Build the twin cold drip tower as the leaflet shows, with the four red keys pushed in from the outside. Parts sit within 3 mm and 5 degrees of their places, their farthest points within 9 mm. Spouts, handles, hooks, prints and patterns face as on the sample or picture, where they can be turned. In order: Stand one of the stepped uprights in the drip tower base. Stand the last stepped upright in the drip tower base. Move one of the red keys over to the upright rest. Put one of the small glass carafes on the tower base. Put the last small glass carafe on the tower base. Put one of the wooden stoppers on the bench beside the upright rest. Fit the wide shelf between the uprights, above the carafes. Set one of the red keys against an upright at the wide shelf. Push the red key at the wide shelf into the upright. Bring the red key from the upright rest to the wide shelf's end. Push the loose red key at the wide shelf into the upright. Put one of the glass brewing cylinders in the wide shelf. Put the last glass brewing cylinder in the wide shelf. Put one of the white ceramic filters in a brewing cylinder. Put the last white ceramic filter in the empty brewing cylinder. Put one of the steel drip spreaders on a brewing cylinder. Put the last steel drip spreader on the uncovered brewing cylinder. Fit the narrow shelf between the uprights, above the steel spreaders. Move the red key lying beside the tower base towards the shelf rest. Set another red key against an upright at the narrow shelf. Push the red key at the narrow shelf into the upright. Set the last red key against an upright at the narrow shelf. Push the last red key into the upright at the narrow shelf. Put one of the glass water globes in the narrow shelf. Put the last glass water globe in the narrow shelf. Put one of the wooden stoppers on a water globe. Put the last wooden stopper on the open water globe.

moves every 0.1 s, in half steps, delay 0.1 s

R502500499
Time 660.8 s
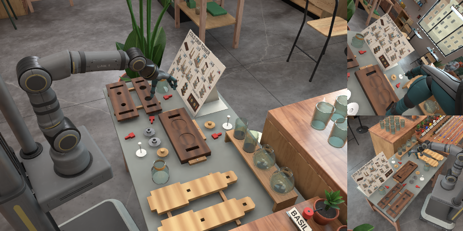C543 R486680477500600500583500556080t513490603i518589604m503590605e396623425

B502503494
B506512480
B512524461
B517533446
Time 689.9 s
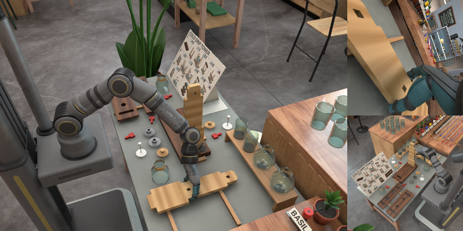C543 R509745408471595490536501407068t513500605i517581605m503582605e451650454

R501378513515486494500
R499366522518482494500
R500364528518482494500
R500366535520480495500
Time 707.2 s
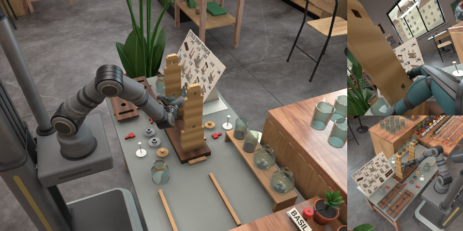C543 R495715515465525590593499536080t513489603i517590604m502589605e445644444

R520486448497504502500t500516501i500486501m501499500
R528490441489512504500t500514500i500487500
R531498447482522509500t500512500i500504500
R535510458474530511500t500506500i500496500m501493500
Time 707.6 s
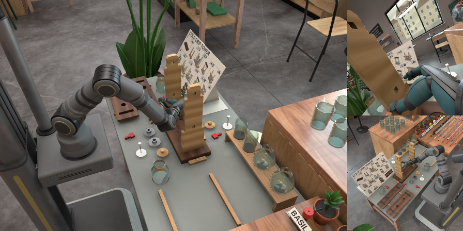C543 R498714507467527591594501534065t513504604i517575605m503587605e443642442

R538518470472534512500t500501500i500501500m501498500
R539524479470534513500t500503500i500492500m500495500
R540524485469534514500i500497500m500492500
R539522488469534514500i500497500m500488500
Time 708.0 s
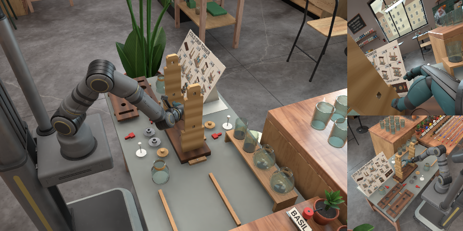C543 R506717501483540590598512513055t513510604i517573606m503583605e438637444

R540522490468534512500t500501500i500497500m500488500
R540520490469534511500i500496500m500495500
R540518490469534511500m500495500
R539516488469534511500t500507500i500496500
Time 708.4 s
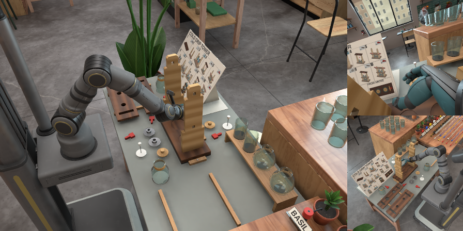C543 R512721499495554584598520493046t513511604i517570606m503571605e436636447

R539516488468534512500t502524495i500486498m500491499
R538514489472530512500t500499500i500499500m500498500
R533512489476526510500e503504528
R529510490479524508500e496504563
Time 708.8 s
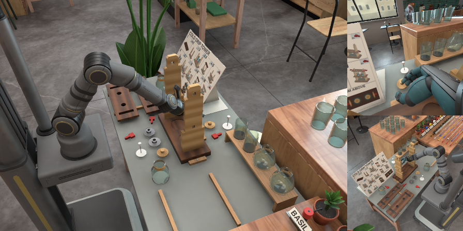C543 R519724497506568573593524470025t514525603i517561605m503565605e436635450

R529508490478524506500e485506607
R532508490478526506500
R533508489476528507500
R537510485475530508500
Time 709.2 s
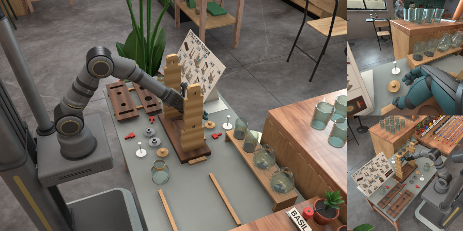C543 R524727494512577562586523455042t513512604i517567606m503567605e435637464

R541510483470534509500
R544512481468536510500
R545514482468536510500
R546518479470536509500
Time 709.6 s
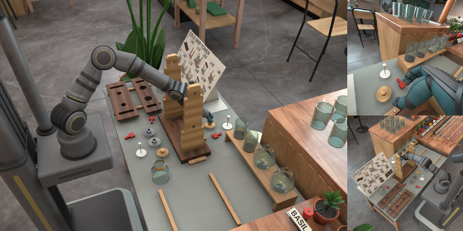C543 R532729491518588544573518434042t513512604i517567606m503567605e432652491

R546522479470536509500
R543530479469536507500
R540540481472536507500
R527556484476530507500
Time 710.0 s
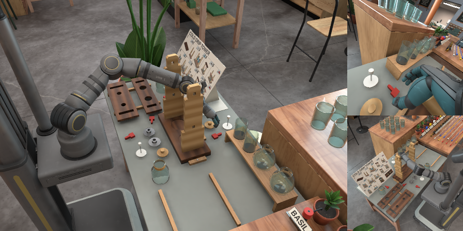C543 R539732488520594526559509420042t513512604i517567606m503567605e436667497

R519564489482522506500
R508558493489512502500
R502542496496506500500
R502524499
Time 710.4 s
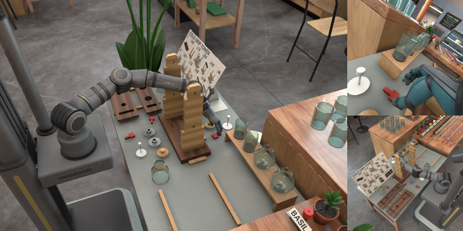C543 R543742485520597511547501412042t513512604i517567606m503567605e442681496

hold
hold
hold
R499498498
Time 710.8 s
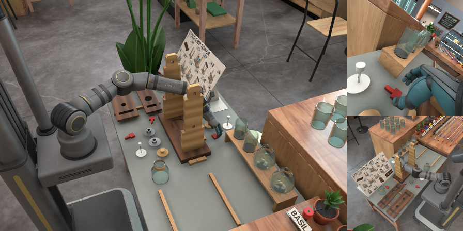C543 R543745485520597511546500411042t513512604i517567606m503567605e443683496

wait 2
R500508500
R500516500
R500528500
R501532497
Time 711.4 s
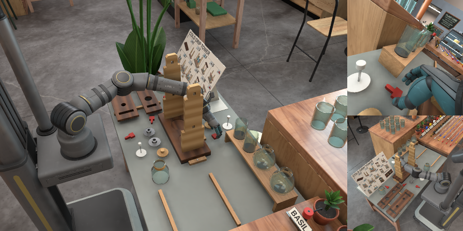C543 R543747485520597511546500411042t513512604i517567606m503567605e443684496

R501532497
R501528497
R500516500
R500508500
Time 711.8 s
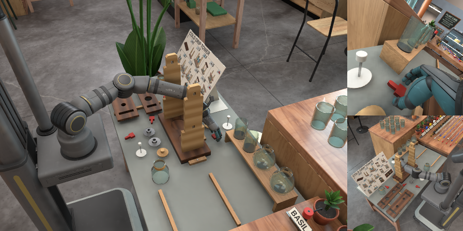C543 R543752485520597511546500411042t513512604i517567606m503567605e444687495

hold
Rt500503500i500497500m500497500
Rt500509500i500491500m500491500
Rt500512500i500488500m500488500
Rt500512500i500488500m500488500
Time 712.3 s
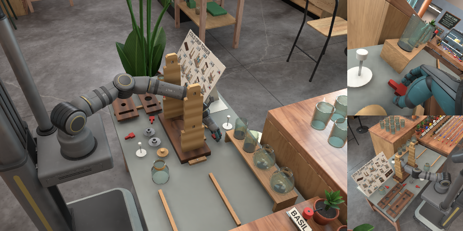C543 R543753485520597510546500411028t513519605i517559606m503560605e444687495

Rt500504500i500493500m500495500
Rt500503499i500496499m500499500
Rt501513496i500491497m500497498
Rt502522492i500486494m500494497
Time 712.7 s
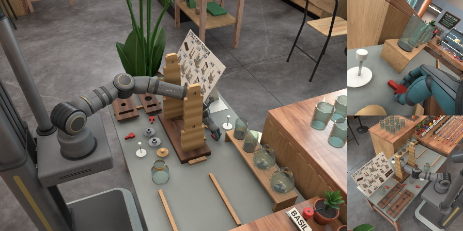C543 R543753485520597510546500411023t513520605i517555606m503556606e444687495

Rt503525491i499484494m500493497
Ri499483494m500492497
R499498498
R499488498
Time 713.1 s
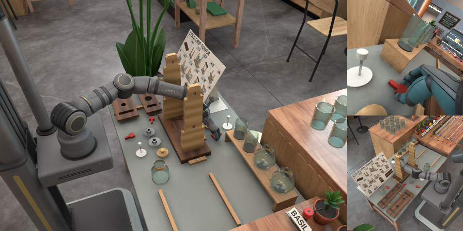C543 R543753485520597511546500411020t513523604i517555605m503556605e444687495

R501474497
R502448492
R504424484
R508400470
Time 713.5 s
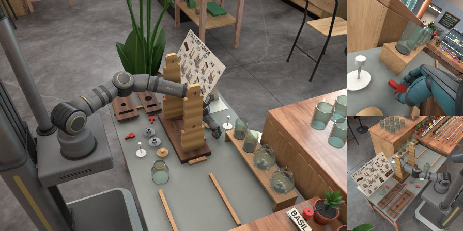C543 R543748484520597511546500411020t513523604i517555606m503556605e443685496

R509384457501500502500
R513376443501504502500e506440478
R512376435502508503500e510448471
R511380428502514503500
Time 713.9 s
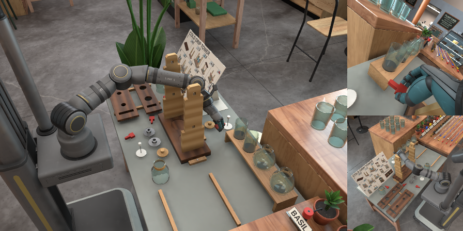C543 R545729477519597511545501411020t513523604i517555606m503556605e443674494

R508382423502520503500
R506386420502522503500
R503388415502524503500
R501394408502524503500
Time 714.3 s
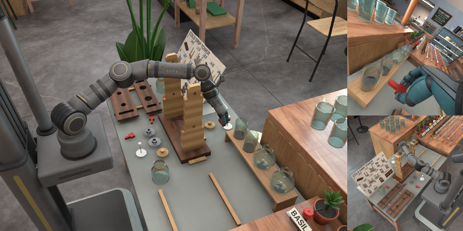C543 R546706462519598510533503406020t513523604i517555606m503556605e448666484

R496398404500526504500
R492406397499528503500
R484416391499530503500
R474432383499532503500
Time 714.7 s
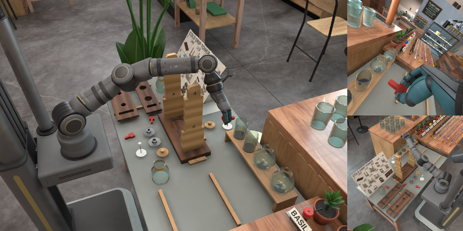C543 R545690445518598507518504402020t513523604i517555606m503556605e453662472

R463452380499532503500
R452480380498534501500
R440510384498534501500
R431540397497536499500e482494536
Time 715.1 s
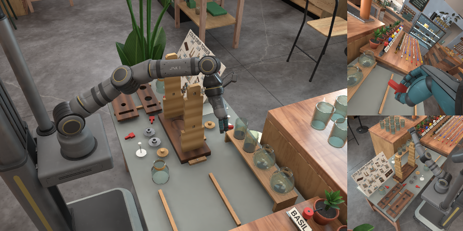C543 R537684425518598503498504400020t513523604i517555606m503556605e453658467

R426566411497536499500
R426586428496536498500
R427600441496536498500
R428610454496536500500
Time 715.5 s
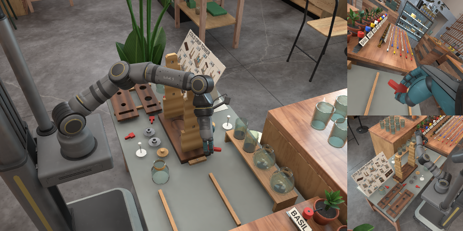C543 R526695412519598499480503402020t513523604i517555606m503556605e451658473

R432616464496536500500
R434620472497536499500
R437622477496534498500e507554531
R439624483496534498500
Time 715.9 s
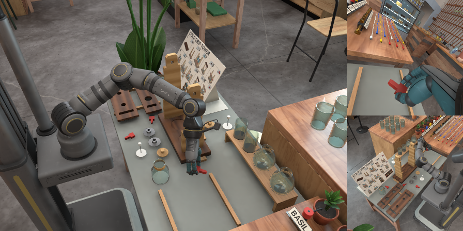C543 R513718405520598492457501410020t513523604i517555606m503556605e450666480

R443624487497532499500
R448624491499530498500
R454620493500526500500
R465606495500520500500
